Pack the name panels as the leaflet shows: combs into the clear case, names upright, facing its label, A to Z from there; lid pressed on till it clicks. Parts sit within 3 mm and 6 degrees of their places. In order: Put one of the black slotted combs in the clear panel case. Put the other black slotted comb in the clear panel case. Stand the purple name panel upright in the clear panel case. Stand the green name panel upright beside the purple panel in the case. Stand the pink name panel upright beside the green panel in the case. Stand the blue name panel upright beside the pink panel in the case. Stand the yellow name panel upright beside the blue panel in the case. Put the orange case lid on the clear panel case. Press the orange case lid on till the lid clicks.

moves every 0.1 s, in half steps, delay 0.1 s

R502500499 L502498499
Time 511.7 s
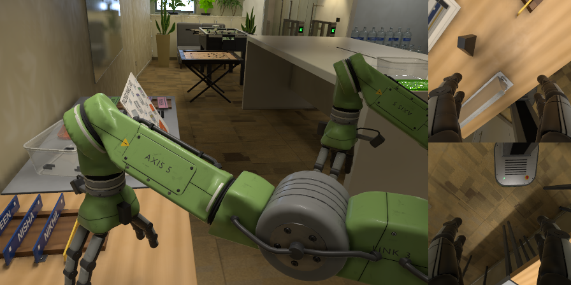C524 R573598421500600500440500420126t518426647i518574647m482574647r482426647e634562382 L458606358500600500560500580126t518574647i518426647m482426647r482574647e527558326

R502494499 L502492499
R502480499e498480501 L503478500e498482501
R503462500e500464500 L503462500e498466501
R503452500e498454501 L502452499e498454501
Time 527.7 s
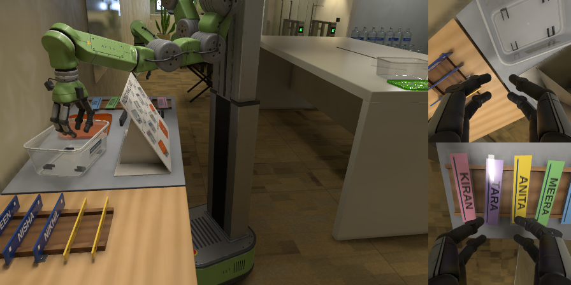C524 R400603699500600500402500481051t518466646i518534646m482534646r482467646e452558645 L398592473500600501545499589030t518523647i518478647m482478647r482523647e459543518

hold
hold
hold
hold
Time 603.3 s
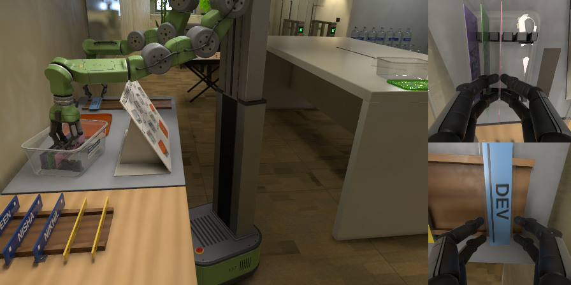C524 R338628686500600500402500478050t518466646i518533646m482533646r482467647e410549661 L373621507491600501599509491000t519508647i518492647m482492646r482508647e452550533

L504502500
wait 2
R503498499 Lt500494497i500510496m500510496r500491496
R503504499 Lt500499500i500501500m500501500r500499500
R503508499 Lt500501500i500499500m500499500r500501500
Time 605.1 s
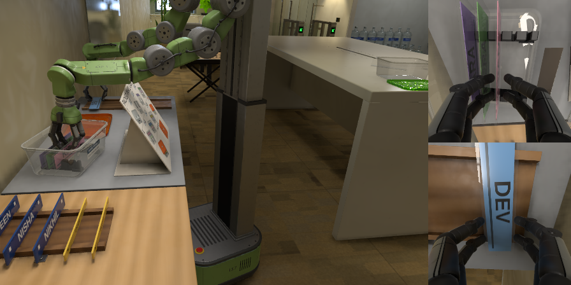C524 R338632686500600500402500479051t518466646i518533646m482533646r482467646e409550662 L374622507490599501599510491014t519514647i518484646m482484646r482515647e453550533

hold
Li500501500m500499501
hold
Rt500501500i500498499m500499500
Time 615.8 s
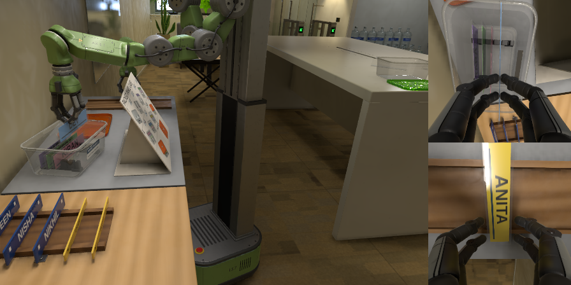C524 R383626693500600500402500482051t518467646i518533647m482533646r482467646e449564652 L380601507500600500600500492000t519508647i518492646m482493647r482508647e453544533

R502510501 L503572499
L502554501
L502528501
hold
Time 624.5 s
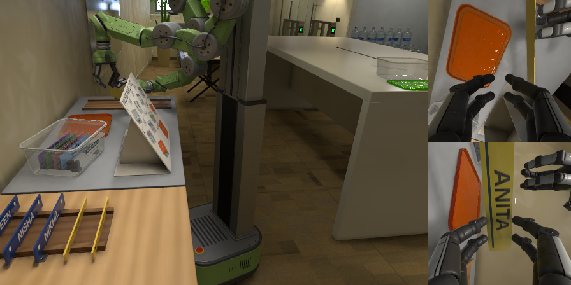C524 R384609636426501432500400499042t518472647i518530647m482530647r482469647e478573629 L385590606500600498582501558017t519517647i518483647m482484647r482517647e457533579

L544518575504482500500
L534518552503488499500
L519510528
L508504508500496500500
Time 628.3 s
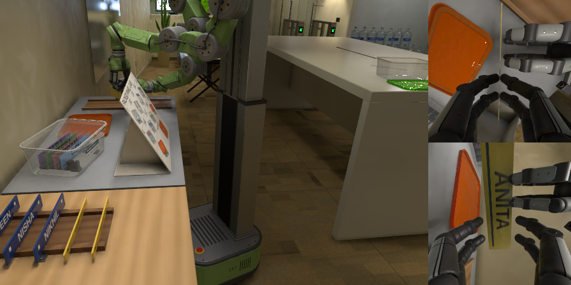C524 R387609638426501432499400500054t518465646i518535647m482535646r482465647e477572629 L393601621500600500574500568000t519508646i518492647m482492647r482508647e461538583

R503520560502490486500i500495500m500495500r500505500 L489480456
R474530571501486478500t500505500i500495500m500495500r500505500 L478468430495502502500
R444536574502482475500t500502500m500497500 L472460409493502501500
R421530568503478473500t500507499i500489498m500490498r500511498 L469454400491504501500
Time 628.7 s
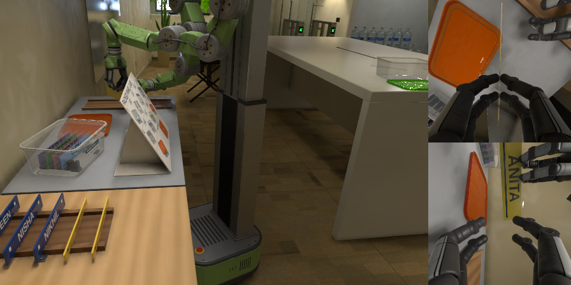C524 R382615652434510426487401499043t518471646i518530647m482530647r482471647e465575643 L389595608498600497575503566000t519508646i518492647m482492647r482508647e460537578

R410518553506474472500t500502500i500497500m500497500r500503500 L470454398491504501500
R404502515506470476500t500507499i500490498m500490498r500510498 L471454396492504503500
R405492477507466483500t500498501i500504501m500503501r500496501 L473452395492504503500
R422484438507464494500 L479452393491504501500
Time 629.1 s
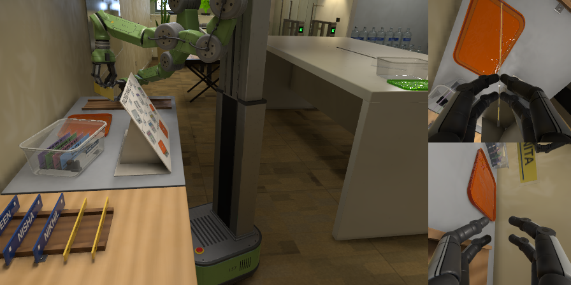C524 R363618655454520414473404492030t518476646i518522646m482522645r482478646e444572662 L382586587497600492577508564000t519508646i518492647m482492647r482508647e458533570

R446478418504466502500 L480452394491506501500
R491476414500468511500e466488498 L483456393493510501500e487494464
R535472419495470517500e500498476 L485458393492512503500e486496461
R569472425489472519500e528508466 L487466390493516501500e486500461
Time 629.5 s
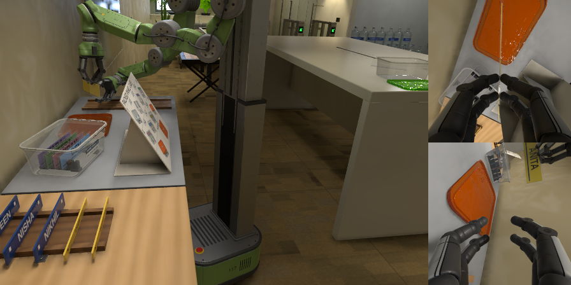C524 R359613639474518405481403486040t518472647i518528647m482527647r482472647e435569661 L378577565496599487581511558000t519508646i518492647m482492647r482508647e456531562

R585474430485474520500 L487476390493520501500
R589476430483476519500 L487494388496526498500
R584478432483476519500 L491512389497532497500
R570482443485480515500 L498530388501538494500
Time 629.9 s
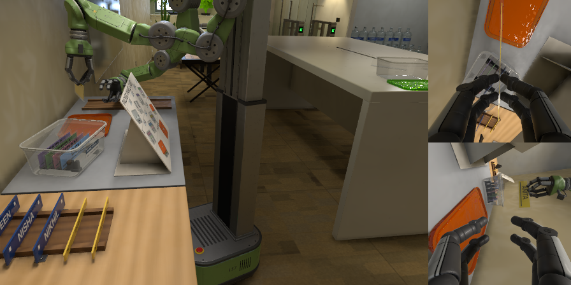C524 R376608625489507401495400494040t518472647i518528647m482527647r482472647e445571654 L375576542494599485590511542000t519508646i518492647m482492647r482508647e453533553

R553486458486484512500 L505542391504540491500
R532492477 L518548397508540491500t500490496
L529548402509540493500
L538546407509540493500
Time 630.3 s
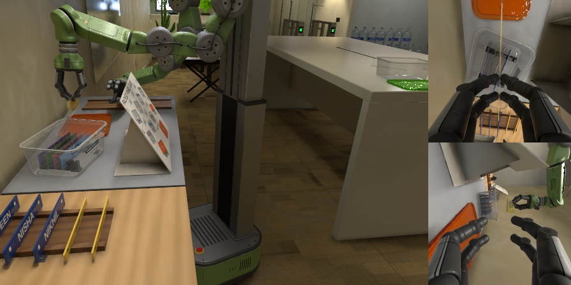C524 R383607619496501400500400499040t518472647i518528647m482527647r482472647e448571651 L378585520497600492599504516000t519508647i518492647m482492647r482508647e454538542

Re497498501 L543546416511538494500e512534453
L538552438511532496500
L528562460508524497500
L515574480503514499500
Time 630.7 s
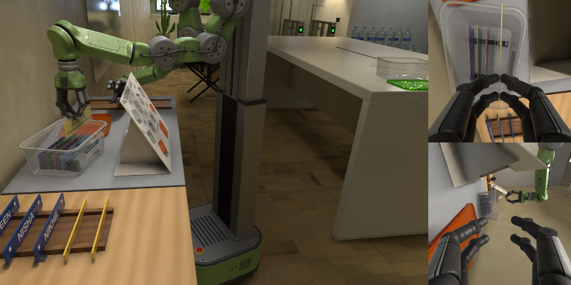C524 R383607619496500400500400500040t518472647i518528647m482527647r482472647e448571651 L385597507500600500600500493000t519508647i518492647m482492647r482508647e457545534

L507582494
L504572502
L501552503
R503498499 L502526501
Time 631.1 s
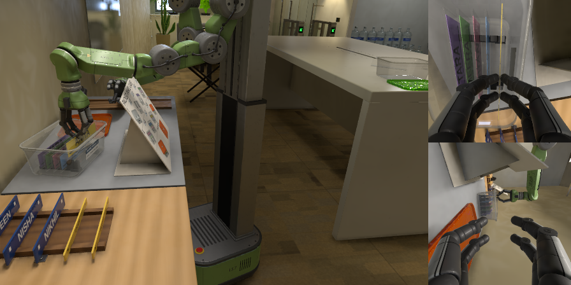C524 R383607619496500400500400500040t518472647i518528647m482527647r482472647e447571651 L385611506500600500600500490000t519508647i518492647m482492647r482508647e457551534

hold
hold
hold
hold
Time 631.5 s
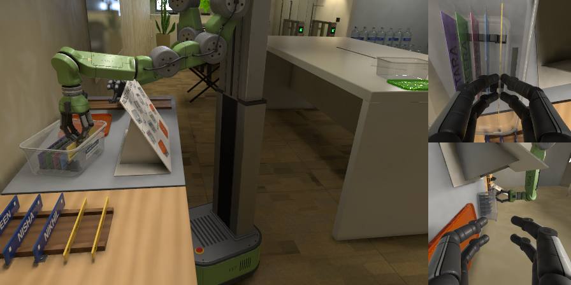C524 R383607619496500400500400500040t518472647i518528647m482527647r482472647e448571651 L385613506500600499600500490000t519508647i518492647m482492647r482508647e458551534

L500502500502500501500
L497508501504502502500
L500510500
L502510501
L503508499
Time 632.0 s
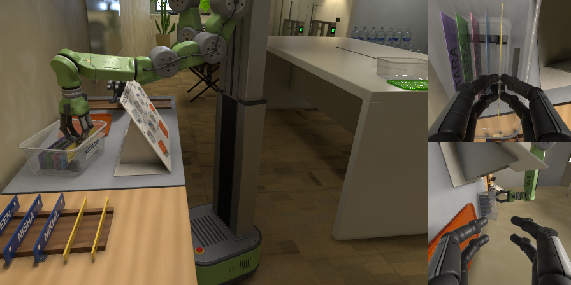C524 R383607619496500400500400500040t518472647i518528647m482527647r482472647e448571651 L385614506500600501599501490000t519508647i518492647m482492647r482508647e457552533

L502508501
L503510499499500497500
L502510501499500491500
L502510501498500488500
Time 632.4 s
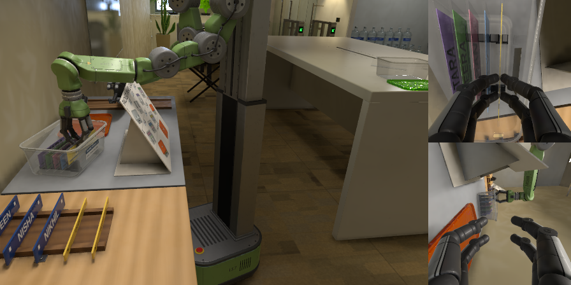C524 R383607619496500400500400500040t518472647i518528647m482527647r482472647e448571651 L385617506501600501599499490000t519508647i518492647m482492647r482508647e456551533

L502510501498500488500
L503508499498500488500
L503506499499500491500
L502504501500500496500
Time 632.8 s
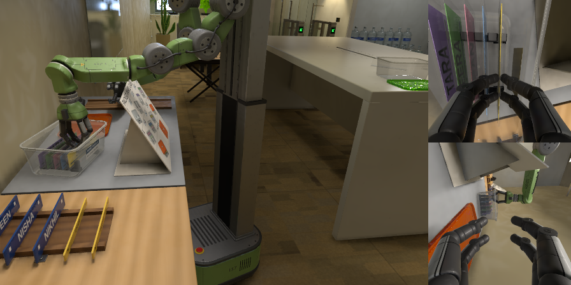C524 R383607619496500400500400500040t518472647i518528647m482527647r482472647e448571651 L384619506510600500599490490000t519508647i518492647m482492646r482508647e450547532

L504504500499500497500
L503500499t500489495m500515493
hold
hold
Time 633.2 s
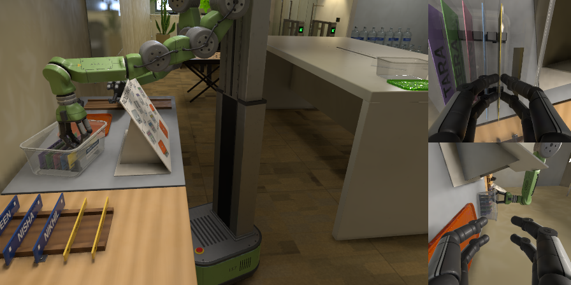C524 R383607619496500400500400500040t518472647i518528647m482527647r482472647e448571651 L384620506512599500599488490000t519508647i518492646m482492646r482508647e449546532

Lt500491495i500513493m500512494r500486493
Lt500497499i500505498m500505498r500495498
Lt500501500i500499500m500499500r500501500
Lt500501500i500499500m500499500r500501500
Lt500502500i500498500m500498500r500501500
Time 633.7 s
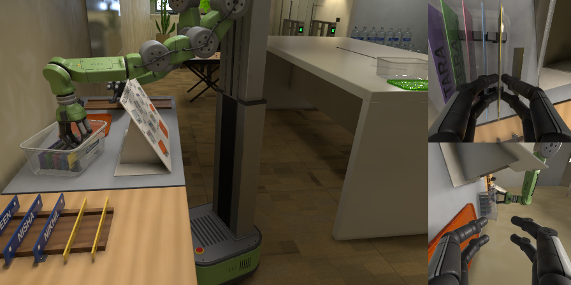C524 R383607619496500400500400500040t518472647i518528647m482527647r482472647e448571651 L384620506511599499599489490003t519510647i518491647m482491647r482510647e450546532

Lt500502500i500498500m500498500r500502500
Lt500505500i500495500m500495500r500505500
Li500494500m500494500r500506499
L504500500t500502499i500494500m500493500r500506499
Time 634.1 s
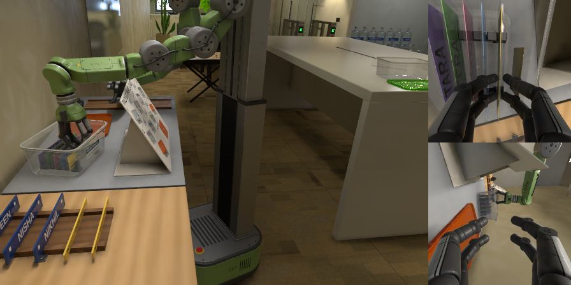C524 R383607619496500400500400500040t518472647i518528647m482527647r482472647e448571651 L384620506512599499599488490009t519514647i518489646m482489646r482511646e449546532

Li500494501r500506500
L504498500m500493502r500507501
L504474500501500507500i500494501r500508501
L506440501504500517500i500494502r500508502
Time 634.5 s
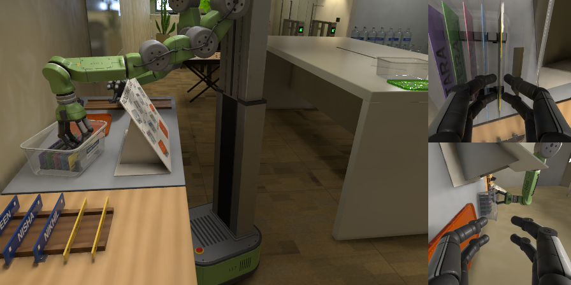C524 R383607619496500400500400500040t518472647i518528647m482527647r482472647e448571651 L384618506510599500599490489014t519514646i518485646m482484646r482514646e450547532

L507408499503498519500i500499501m500499501
L507394499502498516500i500502501m500502500r500499501
L505424498i500503500m500503500r500496500
L503468499501500503500m500503499
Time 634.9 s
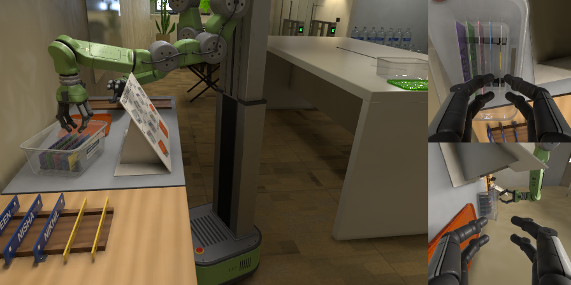C524 R384606619496500400500400500040t518472647i518528647m482527647r482472647e447571651 L385600506499600501599501490014t519514646i518484647m482484647r482517647e457546533

hold
hold
Li500501499
hold
